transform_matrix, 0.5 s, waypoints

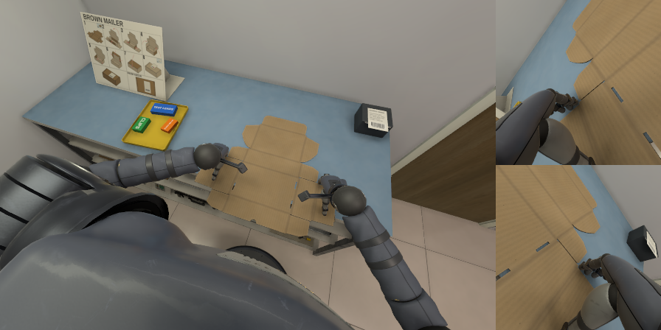R 446 -103 818, -2 -16 -99, 94 32 -7, 96, tips 15 -12 123, 21 106 124, 4 105 126, -13 107 122, -28 104 102. L 395 292 821, -12 17 -98, -98 -19 8, 96, tips 15 12 123, 21 -105 124, 5 -104 126, -13 -107 122, -28 -104 102. Base. Head 26 60. Camera 109 30 1465, 45 22 -87, 44 -90 0
right matrix: -0.328 0.944 -0.025 0.446 0.934 0.320 -0.158 -0.103 -0.141 -0.075 -0.987 0.818; gripper: 0.096; thumb: 0.015 -0.012 0.123; index: 0.021 0.106 0.124; middle: 0.004 0.105 0.126; ring: -0.013 0.107 0.122; little: -0.028 0.104 0.102
left matrix: 0.174 -0.978 -0.118 0.395 -0.966 -0.193 0.172 0.292 -0.191 0.084 -0.978 0.821; gripper: 0.096; thumb: 0.015 0.012 0.123; index: 0.021 -0.105 0.124; middle: 0.005 -0.104 0.126; ring: -0.013 -0.107 0.122; little: -0.028 -0.104 0.102
base: 0.000 0.000 0.000
head: 0.455 1.047

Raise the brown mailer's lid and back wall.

right matrix: -0.338 0.940 -0.041 0.449 0.932 0.328 -0.157 -0.100 -0.134 -0.092 -0.987 0.835; middle: 0.004 0.106 0.125
left matrix: 0.286 -0.939 -0.193 0.422 -0.958 -0.277 -0.072 0.299 0.014 0.205 -0.979 0.852; index: 0.021 -0.106 0.124; middle: 0.004 -0.106 0.125
